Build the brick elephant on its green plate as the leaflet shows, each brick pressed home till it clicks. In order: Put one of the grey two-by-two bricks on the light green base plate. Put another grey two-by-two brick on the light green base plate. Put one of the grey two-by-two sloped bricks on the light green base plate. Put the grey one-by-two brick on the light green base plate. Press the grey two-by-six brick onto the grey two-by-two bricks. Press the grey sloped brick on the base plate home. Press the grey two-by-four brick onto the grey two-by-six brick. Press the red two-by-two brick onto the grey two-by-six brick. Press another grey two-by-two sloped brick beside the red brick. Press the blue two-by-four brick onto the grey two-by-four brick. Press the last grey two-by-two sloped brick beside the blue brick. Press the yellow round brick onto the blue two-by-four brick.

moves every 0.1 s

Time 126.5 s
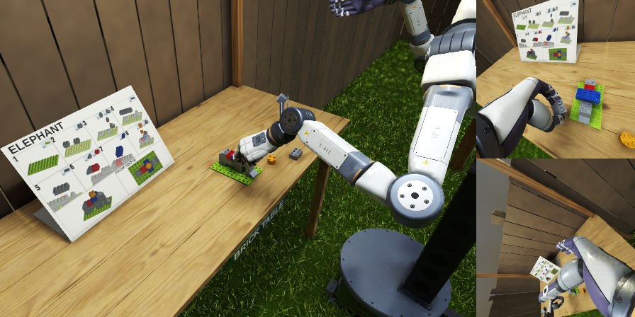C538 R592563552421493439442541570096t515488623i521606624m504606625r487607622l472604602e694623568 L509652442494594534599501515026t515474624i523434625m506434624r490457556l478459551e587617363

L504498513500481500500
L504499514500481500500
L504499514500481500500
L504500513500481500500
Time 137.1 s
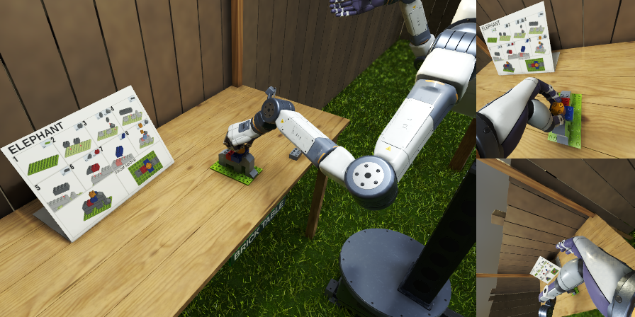C538 R592563552421493439442541570096t515488623i521606624m504606625r487607622l472604602e694623568 L501655463500594533600502495024t515475624i523436625m506435625r490458556l478458551e570616375

L499502500498496501500
L500503500
L500502503
L501501504
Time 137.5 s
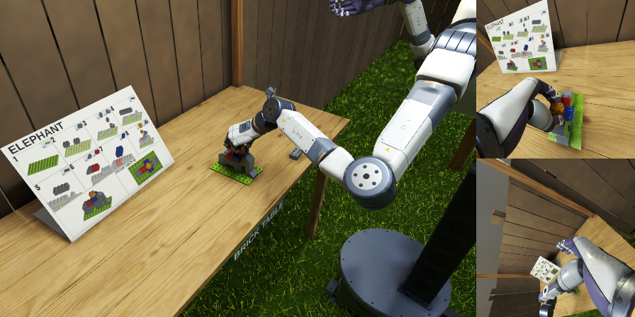C538 R592563552421493439442541570096t515488623i521606624m504606625r487607622l472604602e694623568 L501656463498595531600502498024t515475624i523436625m506435625r490458556l478458551e570617376

L501502503r500499500
L501501499
L499502498
L497502499
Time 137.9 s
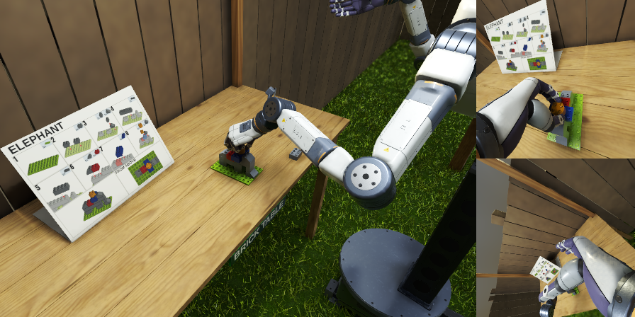C538 R592563552421493439442541570096t515488623i521606624m504606625r487607622l472604602e694623568 L501656464498595531600502498024t515475624i523436625m506435625r490457556l478458551e570617377

L498503500t503475492m499512495
L500505500t503472490i498515494m499513494
L501507500t503469489i498517494m499515494
L500510500t504468488m500515494
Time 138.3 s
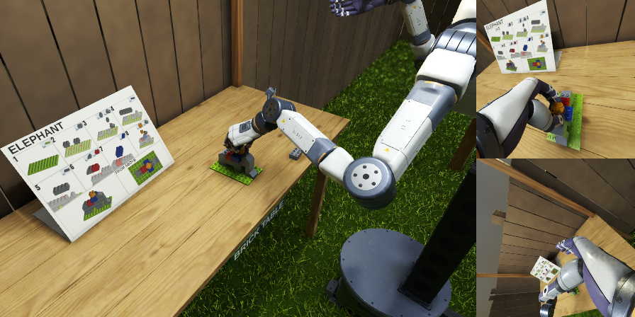C538 R592563552421493439442541570096t515488623i521606624m504606625r487607622l472604602e694623568 L501657464498595531600503498024t515474624i524437625m506435625r490457556l478458551e570618377

L500512499i497517494
L500512499
L500512500
hold
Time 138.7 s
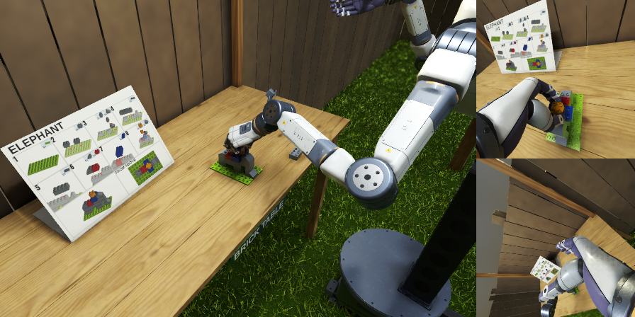C538 R593563552421493439442541570096t515488623i521606624m504606625r487607622l472604602e694623568 L501658464497595532600504498023t515474624i524437625m507435625r490457556l478458551e571618377

hold
L500506500t502475492i498512496m499512495
L500500500t501491498i499504499m500504499e497496498
L500499500t500501500i500499500m500499500
L500498500t500503500i500497500m500497500
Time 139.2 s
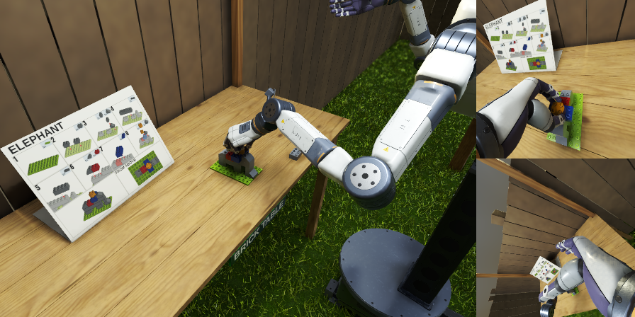C538 R592563552421493439442541570096t515488623i521606624m504606625r487607622l472604602e694623568 L501657464498595531600502498026t515476624i524436625m507434625r490457556l478458551e570617376

L500497500t500504500i500495500m500495500
L500494500t500507500i500490500m500492500r500502503l501502502
L500486500t500504500i500492500m500494500r500501503l501503503
L501477500t500503500i500494500m500495500r500502506l500501504
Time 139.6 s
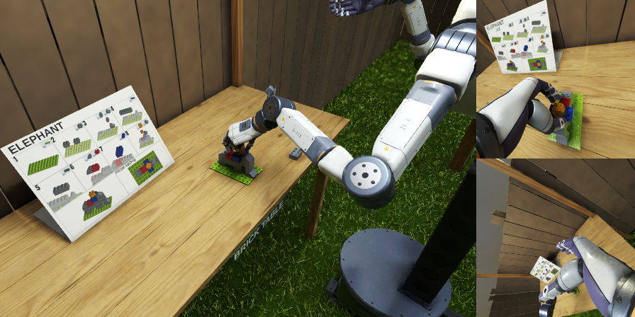C538 R592563552421493439442541570096t515488623i521606624m504606625r487607622l472604602e694623568 L501654464498595531600502498041t515482624i524426626m507426625r490458558l479460553e569616376

L504467497l500501503
L511461494t500503500i500496500m500496500
L522465487r500500502l500500502
L533471481t500505500i500495500m499495500r500500502l500500502
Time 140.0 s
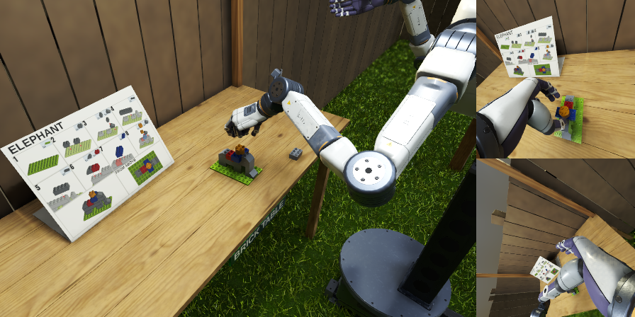C538 R592563552421493439442541570096t515488623i521606624m504606625r487607622l472604602e694623568 L505640461498595531600503498047t515484624i524422625m507422625r490459563l478461556e568610371

L539477478r500500502
L541479478t500505500i500495500m500495500r500500502l501500502
L540481479t500504500
L536483480l500500502
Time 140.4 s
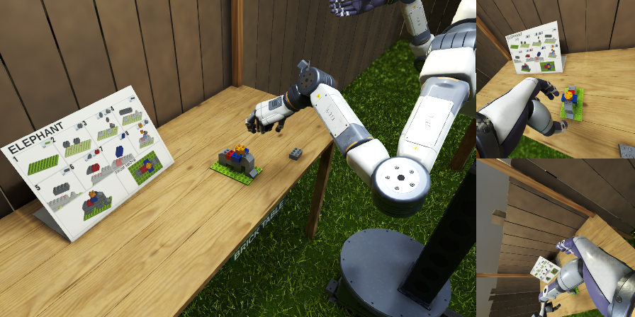C538 R592563552421493439442541570096t515488623i521606624m504606625r487607622l472604602e694623568 L522630452498595531600503498058t515489624i524417625m506417625r490459565l479461559e578606360

L528487484l500500501
L520491488
L509496494
L502499498e502497498
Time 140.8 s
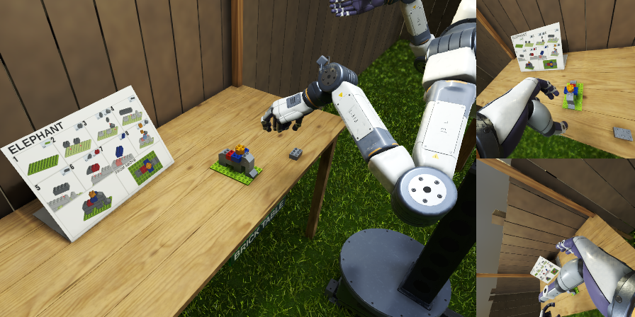C538 R592563552421493439442541570096t515488623i521606624m504606625r487607622l472604602e694623568 L531626446498595531600503498060t515490624i524416625m507416625r490459566l479461560e586608357

hold
hold
hold
hold
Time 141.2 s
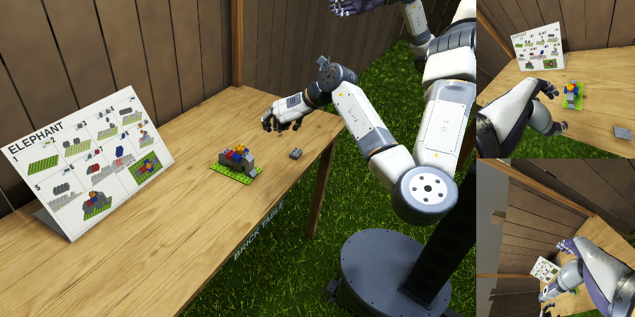C538 R592563552421493439442541570096t515488623i521606624m504606625r487607622l472604602e694623568 L531626446498595531600502498060t515490624i524416625m507416625r490459566l479461560e586607357

hold
hold
hold
hold
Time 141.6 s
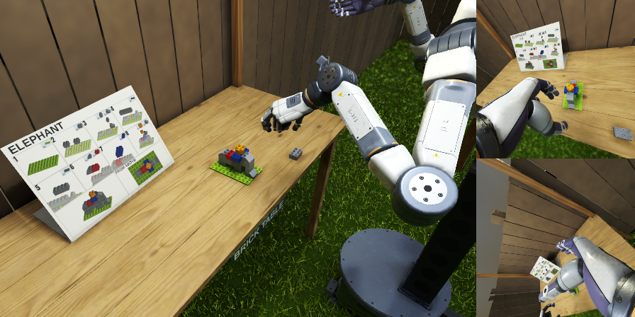C538 R592563552421493439442541570096t515488623i521606624m504606625r487607622l472604602e694623568 L531626446498595531600502498060t515490624i524416625m507416625r490459566l479461560e586607357

hold
hold
hold
hold
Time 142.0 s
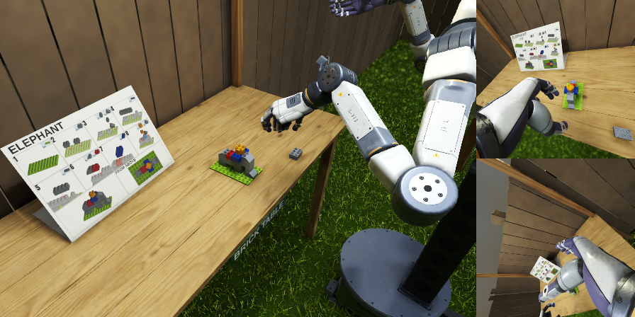C538 R592563552421493439442541570096t515488623i521606624m504606625r487607622l472604602e694623568 L531626446498595531600502498060t515490624i524416625m507416625r490459566l479461560e586607357

done
